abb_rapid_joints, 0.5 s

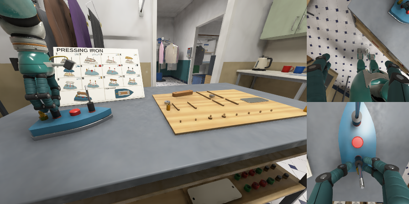R joints 119 -17 126 61 82 83 11, 588 -105 80, -3 4 -100, -87 49 5, 25, tips 0 -22 146, 12 21 146, -12 21 146. L joints 102 64 -44 119 -62 112 -4, 338 155 307, 0 0 -100, 0 -100 0, 126, tips 0 75 145, 12 -74 147, -12 -74 147. Torso joints 466. Base. Head -52 23. Camera 165 -73 211, 57 -72 -39, -78 -62 0
T_ROB_R: MoveAbsJ [119.1,-16.5,125.7,60.6,82.0,82.9,10.5], vmax, fine, tool0;
T_ROB_R: g_MoveTo 25.4;
T_ROB_R: Set_thumb [0.0,-21.8,145.5];
T_ROB_R: Set_index [11.5,20.7,146.2];
T_ROB_R: Set_middle [-11.5,20.6,146.2];
T_ROB_L: MoveAbsJ [101.7,63.6,-44.3,119.2,-62.3,111.6,-3.6], vmax, fine, tool0;
T_ROB_L: g_MoveTo 126.1;
T_ROB_L: Set_thumb [0.0,75.1,145.4];
T_ROB_L: Set_index [11.5,-74.0,146.6];
T_ROB_L: Set_middle [-11.5,-74.0,146.6];
Set_torso [466.1];
Set_base [0.0,0.0,0.0];
Set_head [-51.6,23.0];

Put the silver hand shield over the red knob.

T_ROB_R: MoveAbsJ [124.6,-14.7,123.6,60.1,80.2,89.9,11.1], vmax, fine, tool0;
T_ROB_R: Set_thumb [0.0,-21.8,145.6];
T_ROB_R: Set_index [11.5,20.9,146.1];
T_ROB_R: Set_middle [-11.5,20.4,146.1];
Set_base [-0.1,0.0,0.0];
Set_head [-51.5,22.9];
